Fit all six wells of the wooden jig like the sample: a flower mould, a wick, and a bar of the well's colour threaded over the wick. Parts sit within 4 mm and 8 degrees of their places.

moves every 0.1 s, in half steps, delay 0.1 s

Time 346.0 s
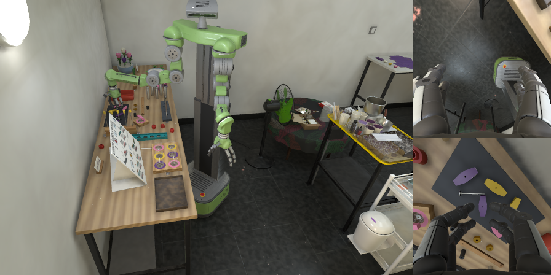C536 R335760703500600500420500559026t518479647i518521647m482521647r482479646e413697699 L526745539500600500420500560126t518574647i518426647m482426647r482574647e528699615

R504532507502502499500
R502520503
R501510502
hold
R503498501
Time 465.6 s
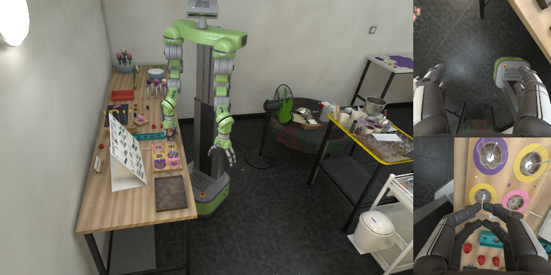C536 R447760607500600500407500463000t518493647i518508646m482507646r482493646e449703684 L527745539500600500420500560126t518574647i518426647m482426647r482574647e528699615

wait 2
Ri500499500
Rt500499500i500499500m500499500r500501500
Ri500501500m500501500r500499500
Rt500498500i500502500m500502500r500498500
Rt500498500i500503500m500503500r500497500
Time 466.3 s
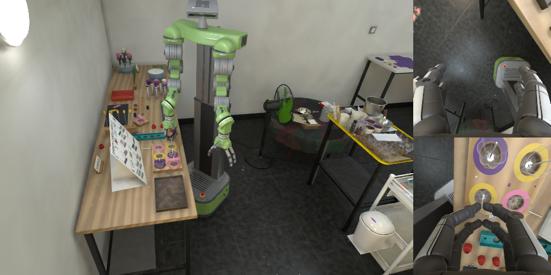C536 R447760607500600500407500463002t518492647i518509647m482508646r482492646e449703684 L527745539500600500420500560126t518574647i518426647m482426647r482574647e528699615

Rt500497500i500503500m500504500r500496500
Rt500493500i500506500m500506500r500494500
Ri500504500
Rt500496500i500503500m500504500r500496500
hold
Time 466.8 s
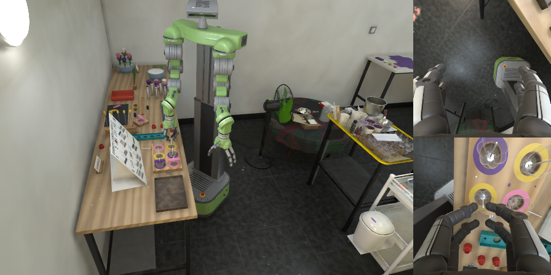C536 R447760607500600500407500463015t518484647i518515647m482515646r482485646e449703684 L527745539500600500420500560126t518574647i518426647m482426647r482574647e528699615

Ri500501500
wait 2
R499490503
R499480503
R499470505500498500500
R499462505500494500500
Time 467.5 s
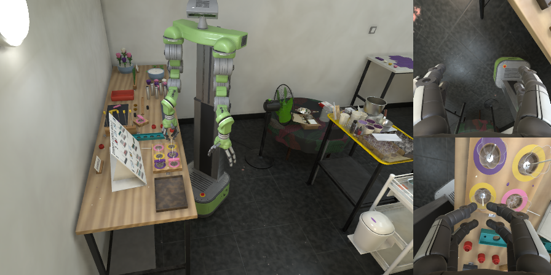C536 R447757607500600500407500463015t518484647i518516647m482515646r482485646e449701684 L527745539500600500420500560126t518574647i518426647m482426647r482574647e528699615

R497462506500488500500
R495466507500480500500
R493472508500472500500
R495480507500464500500
R497490506502448499500
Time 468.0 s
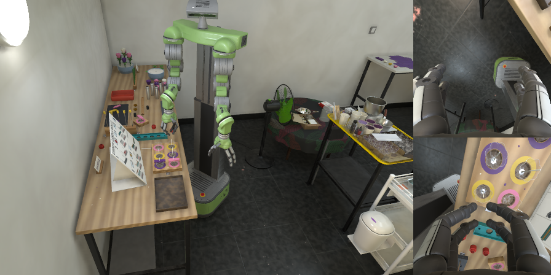C536 R446749608500600500417500444015t518484647i518516647m482515646r482485646e449698685 L527745539500600500420500560126t518574647i518426647m482426647r482574647e528699615

R498496504500432500500
R499500503500416500500
R499500503500406500500
R501500502500402500500
R501500502500402500500
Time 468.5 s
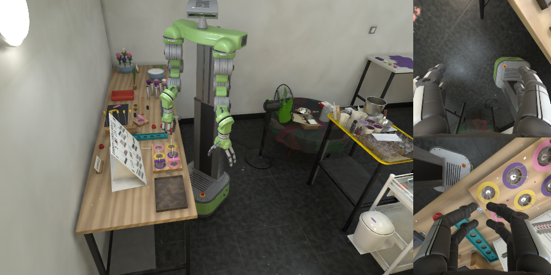C536 R446748608500600500481500402015t518484647i518516647m482515646r482485646e449702684 L527745539500600500420500560126t518574647i518426647m482426647r482574647e528699615

R499498503500402500500
R499498503500402500500
R499500503500400500500
R501500502500400500500
R499500503500402500500
